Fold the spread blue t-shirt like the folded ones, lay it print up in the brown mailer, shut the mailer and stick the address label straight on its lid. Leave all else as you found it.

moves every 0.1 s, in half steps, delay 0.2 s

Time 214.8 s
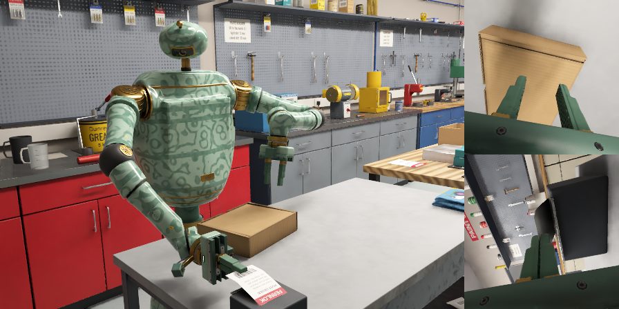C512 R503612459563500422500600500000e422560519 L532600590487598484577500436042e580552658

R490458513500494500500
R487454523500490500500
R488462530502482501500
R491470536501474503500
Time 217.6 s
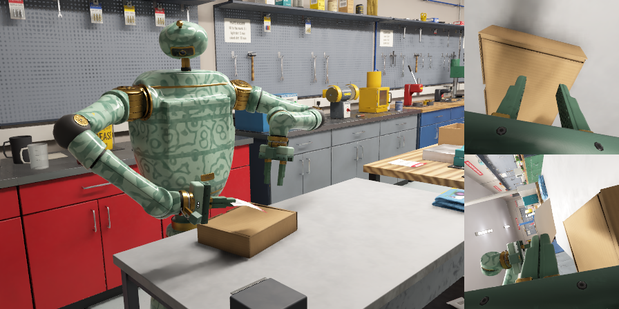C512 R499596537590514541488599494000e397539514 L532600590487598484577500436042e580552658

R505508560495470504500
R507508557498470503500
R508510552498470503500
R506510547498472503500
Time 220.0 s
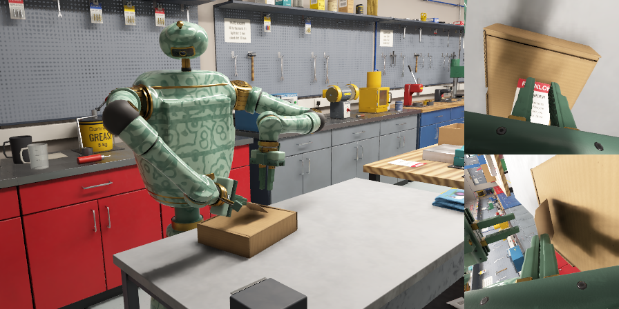C512 R507606566558539572475592469000e429530513 L524605588493599490577499436013e577554647

R493516492495500504500 L481526476505500496500
R493516492494500503500 L484524480503500495500
R494518494494500503500 L485522482502500497500
R494518494495500504500 L485520485501500498500
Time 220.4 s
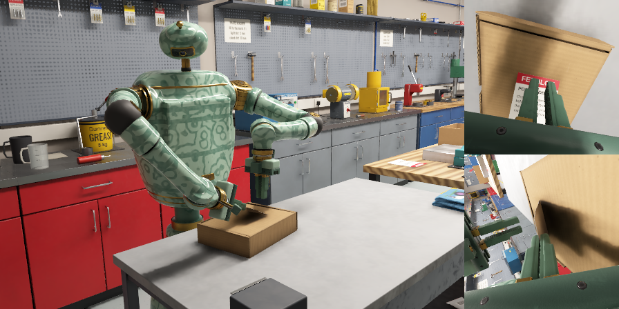C512 R506610564557543570473590467000e430530513 L521610583496600493577499436010e574556640

R494520494495500504500 L487520486501500498500
R496520495495500504500 L491518488501500498503
R497518496496500503500 L491514491501500498500
R497516498496500503500 L494512494501500498496
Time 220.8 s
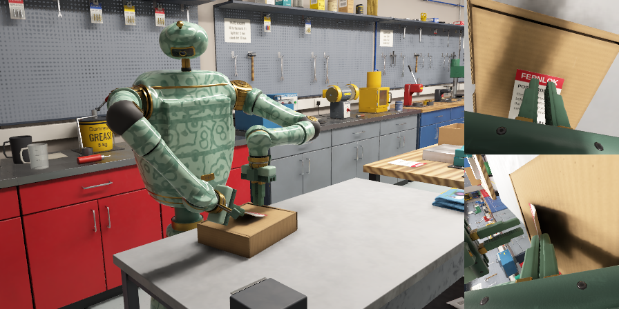C512 R504614563555547569470588463000e431531513 L518615580498600494577498436010e570558635

R497512498 L496508495
R498508499497500501500 L497506498
R500504500
hold
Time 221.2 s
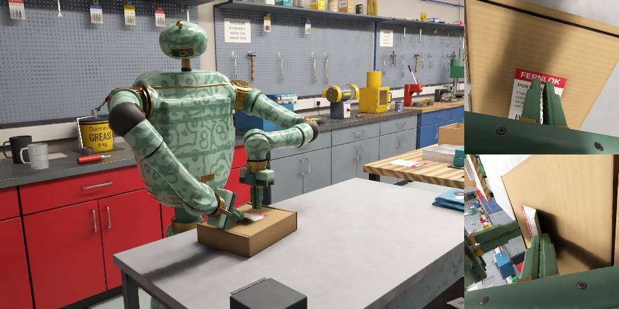C512 R504617562555549568469587461000e432532514 L517617579499600495577498436005e568560633

R499500502
hold
hold
hold
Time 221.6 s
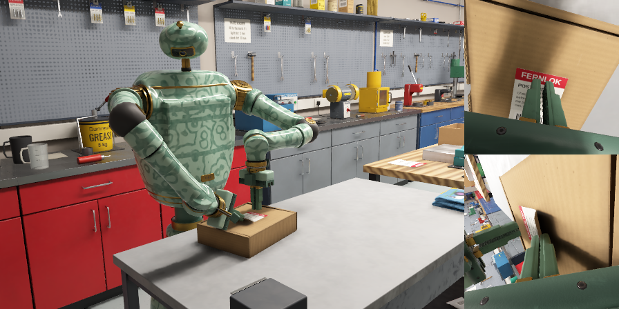C512 R504618562555550567469587461000e433532514 L517617579499600495577498436005e568560633

L500502500
L498506499
L496510500
L497510501
L499510502
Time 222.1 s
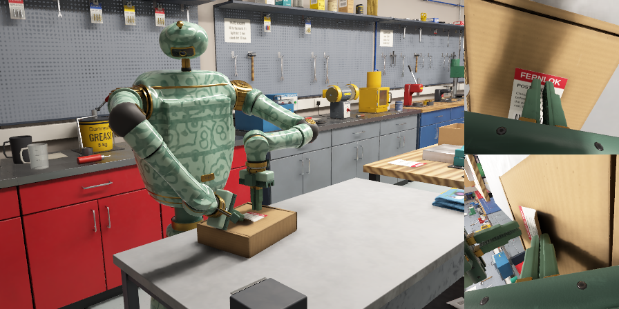C512 R504618562555550567469587461000e433532514 L517618578499600495577498436005e568561633

L500510500
L500510500
L498508499
L499506502
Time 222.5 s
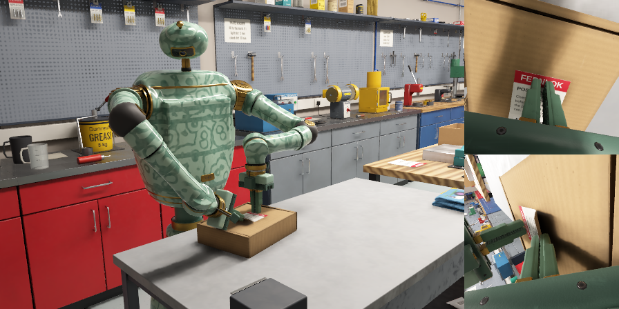C512 R504618562555550567469587461000e432532514 L517621578499600495577498436005e567563633

L499506502
R500498500 L499508502
R500500500 L500498500
hold
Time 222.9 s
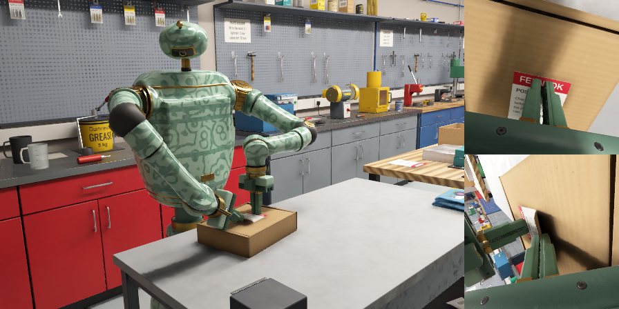C512 R504618562555550567469587461000e432532514 L516622578499600495577498436005e567563633

hold
hold
hold
hold
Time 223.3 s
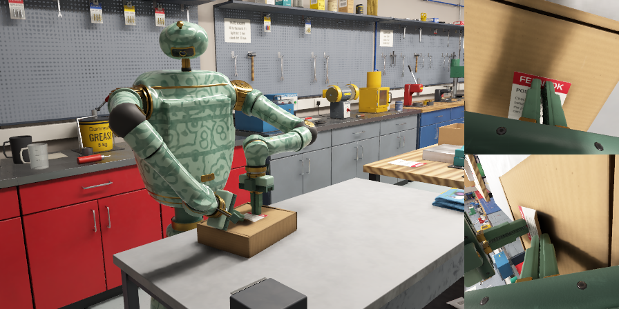C512 R504618562555550567469587461000e432532514 L517622578499600495577498436005e567563633

hold
L500500500
L500502500
L499504502
R499498502 L499504502
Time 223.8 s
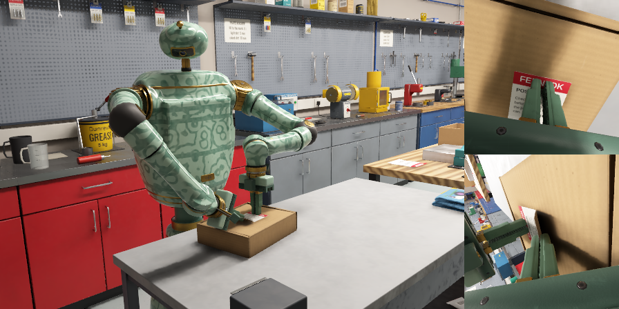C512 R504618562555550567469587461000e432532514 L517622578499600495577498436005e567563633

hold
hold
hold
hold
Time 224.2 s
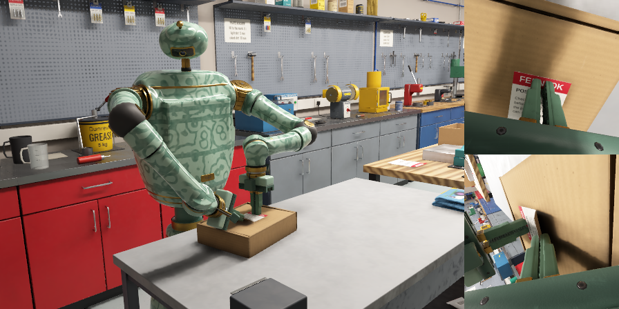C512 R504618562555550567469587461000e432532514 L517622578499600495577498436005e567563633

hold
hold
hold
hold
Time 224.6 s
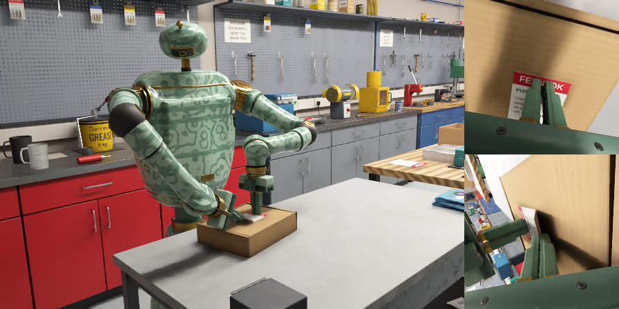C512 R504618562555550567469587461000e432532514 L516622578499600495577498436005e567563633

R499498502500500500510
R499498502500500500512
R500496500
R498496499
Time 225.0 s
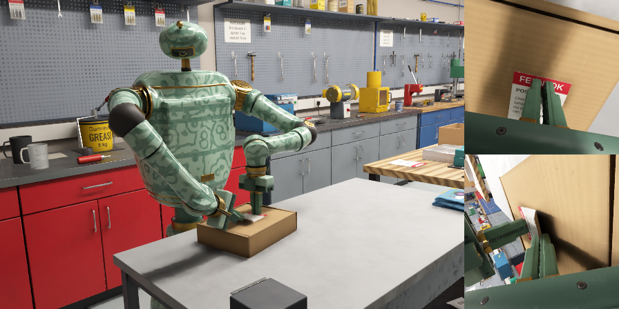C512 R504617562555550567469587461012e432532513 L516622578499600495577498436005e567563633

hold
R497496496
R497496496
R494496494
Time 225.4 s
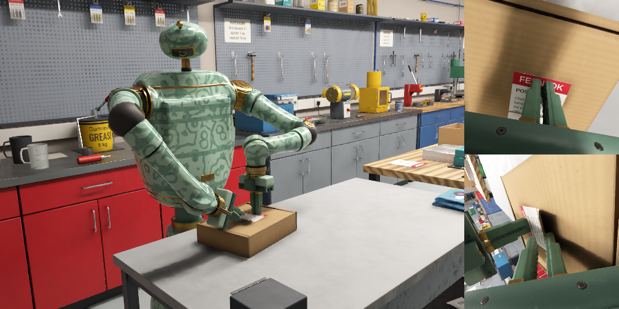C512 R504617562555550567469587461012e432532513 L516622578499600495577498436005e567563633

R491498491
R489498487499500502500
R486498483
R486496481496500503500
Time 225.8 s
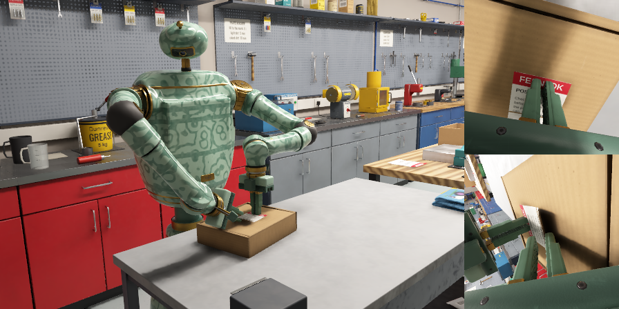C512 R502616561555550567469587461012e431530513 L516622578499600495577498436005e567563633

R484498480496500503500
R484500480496500503500e486494497
R482500479496500503500e480498496
R482500479496500503496e481498497
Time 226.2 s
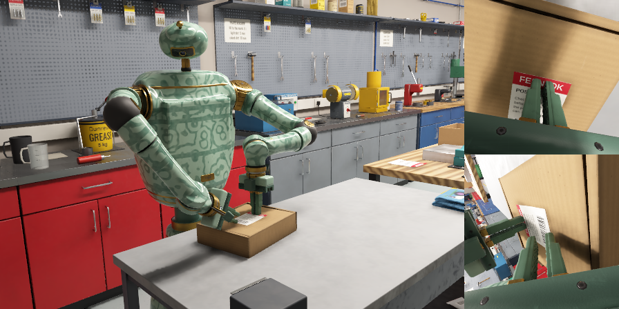C512 R499616557554552566467585459012e429528513 L516622578499600495577498436005e567563633

R484502480496500503500e481498497
R487502482496500503488e483500497
R490504485498500503500e489500499
R491504488498500503500e494500499
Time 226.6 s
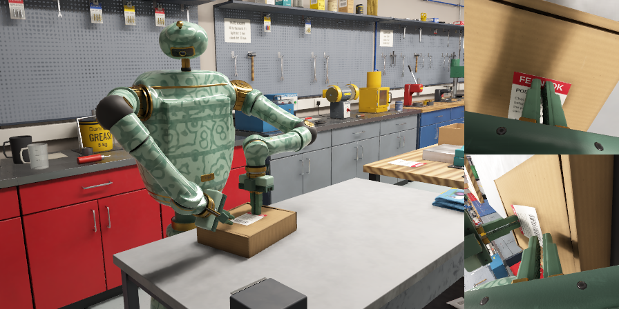C512 R496616553553555565466584457006e425527512 L516622578499600495577498436005e567563633

R492506493
R496504495
R498502499
hold
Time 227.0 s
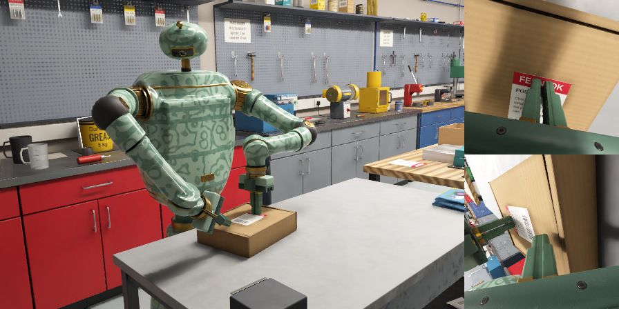C512 R494617550552557564464582456000e423528512 L516622578499600495577498436005e567563633

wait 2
R500502500
R500504500
R500506500
R502506501
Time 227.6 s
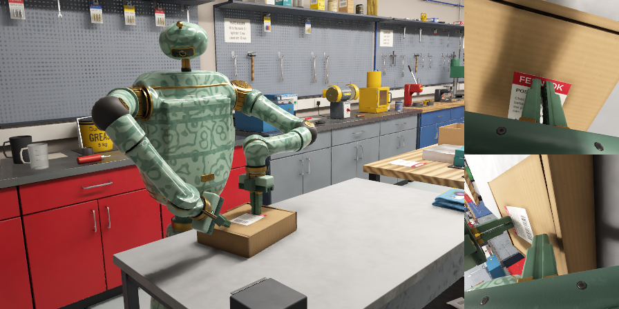C512 R493618549552557564464582456000e423528512 L516622578499600495577498436005e567563633

R502506501
R500506500
R500506500
hold
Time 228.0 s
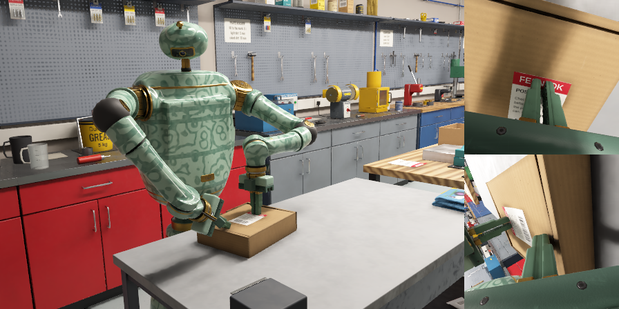C512 R493619549552557564464582456000e423529512 L516622578499600495577498436005e567563633

hold
R500504500
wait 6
L498504499
L496504495
L491504491502500501500
L489502487
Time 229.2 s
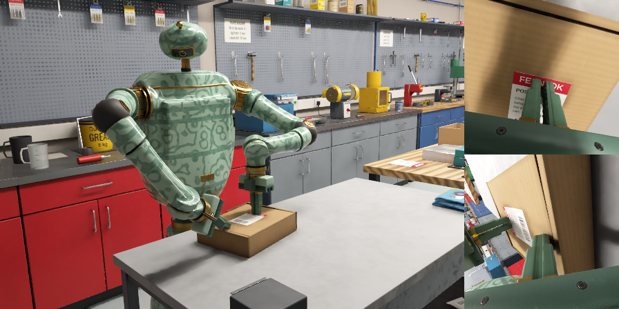C512 R493619549552556564465583456000e423529512 L516622578499600495577498436005e567563633

L486502483
L486502481
L486502481
L486502481500500500500
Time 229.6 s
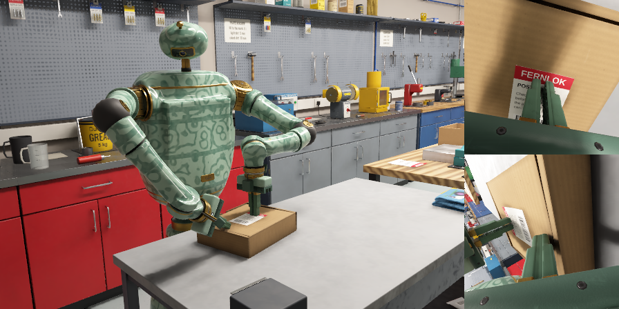C512 R493619549552556564465583456000e423529512 L514622576499600496577498436005e564563629

L483500481
L484502480
L485502482
L485502482
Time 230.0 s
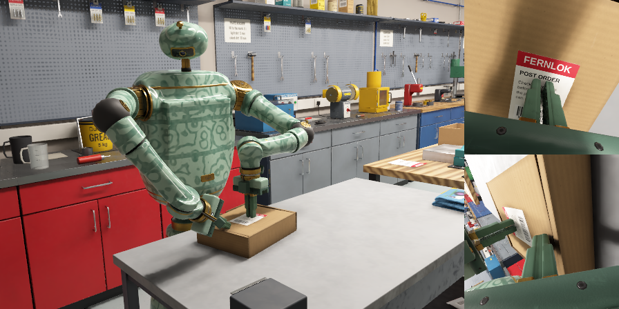C512 R493619549552556564465583456000e423529512 L511622572500600497577498436005e561563625

L486502481
L486502481
L486502483
L485502482
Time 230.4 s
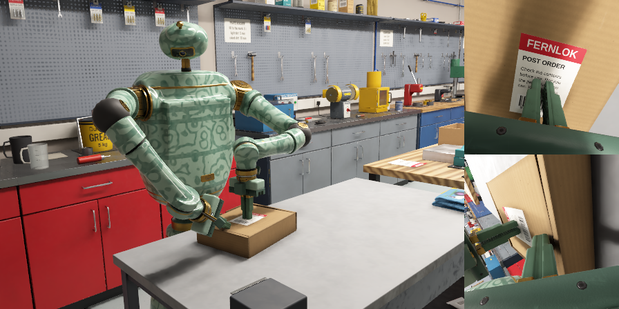C512 R493619549552556564465583456000e423529512 L508622568500600497577498436005e559563622

L484502480
L486502481
L486502483
L486502483
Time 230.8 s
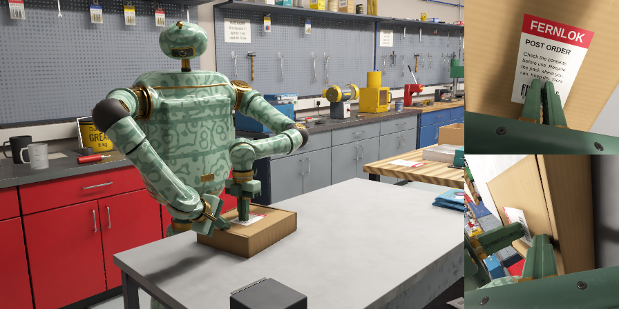C512 R493619549552556564465583456000e423529512 L505622565500600497577498436005e556563618

L488502484
L489502487
L491502491499500502500
hold
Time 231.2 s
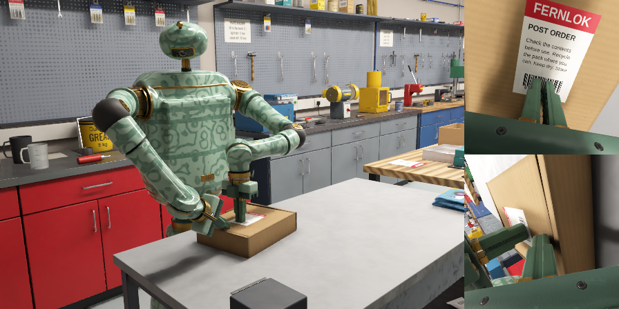C512 R493619549552556564465583456000e423529512 L503622562500600497577498436005e553563615

hold
hold
L502502497
L506502494
L510502490
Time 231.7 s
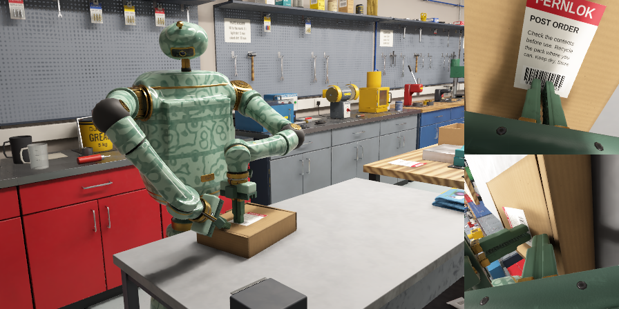C512 R493619549552556564465583456000e423529512 L502622560499600497577498436005e552563614

L517502486497500501500
L521502487
L525502489
L528502495
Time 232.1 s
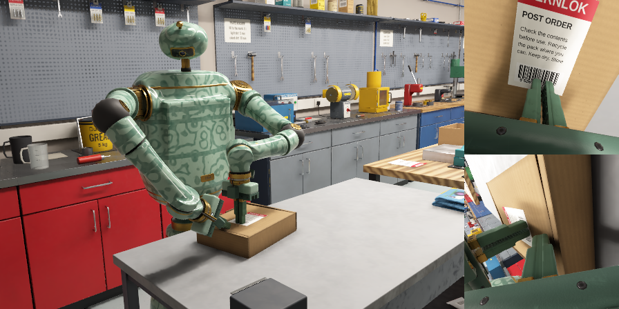C512 R493619549552556564465583456000e423529512 L504622558498600496577499436004e552563615

L527504506
L524504515
L522504522
R499504502 L522504522
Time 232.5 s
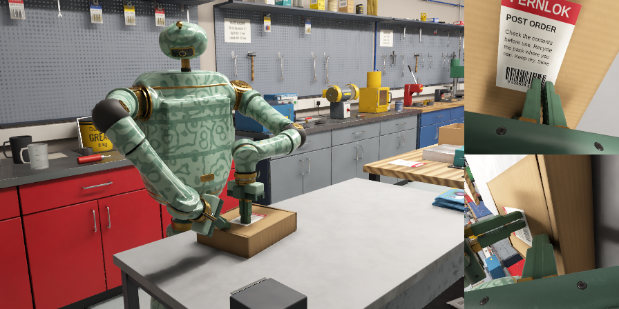C512 R493619549553556564465583456000e423529512 L508622559498600495577498436005e555562617

L520504522
L520504522
L520506522
L520504522
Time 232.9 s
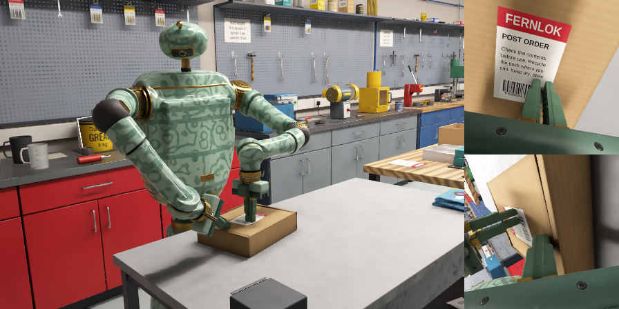C512 R493619550552556564465583456000e423529512 L512622563498600495577498436005e559562621

L520504522
L519504524
L520506522
L520506522
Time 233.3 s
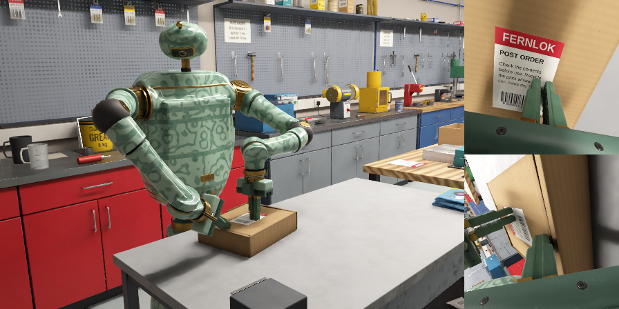C512 R493619550552556564465583456000e423529512 L515622567498600495577498436005e562562625

L519504524
L519504524
L520506522
L512506523
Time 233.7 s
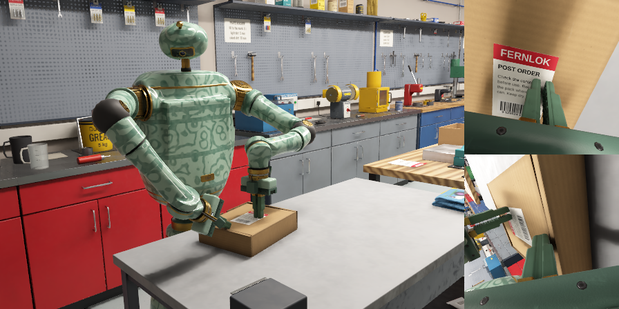C512 R493619550552556564465583456000e423529512 L519622571498600495577498436005e565562629

L503506524
L494506524
L486506524
L480506523
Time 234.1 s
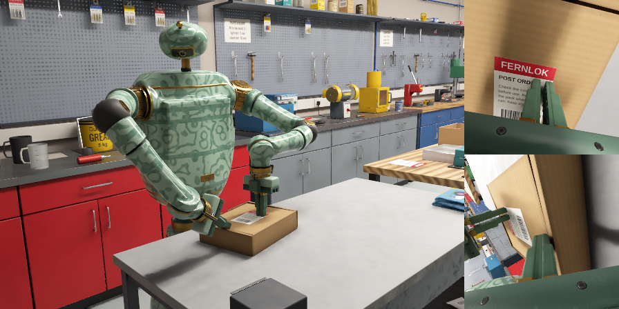C512 R494619550552556564465583456000e423529512 L520622574499600495577498436005e567562632

L478506520
L477506517
L477504517
L476504514
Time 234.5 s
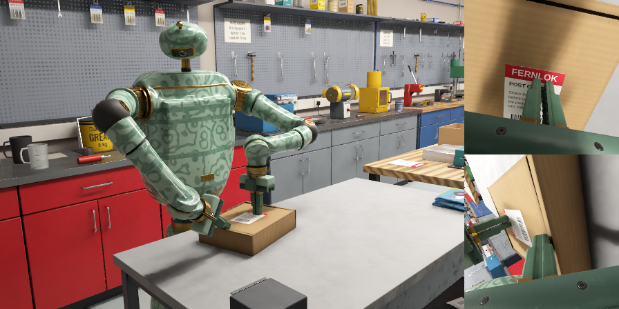C512 R493619550552556564465583456000e423529512 L516622579499600495577497437005e567562633

L474502510
L473502503
L478504490
L481502480
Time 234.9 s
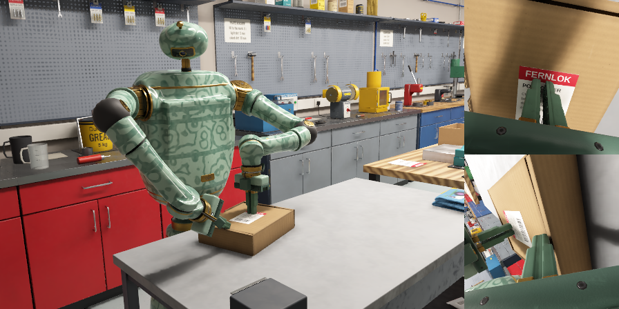C512 R493619550552556564464583456000e423529512 L512622581499600496577498436006e567562632

L480502478
L482502479
L484500480
L482502479
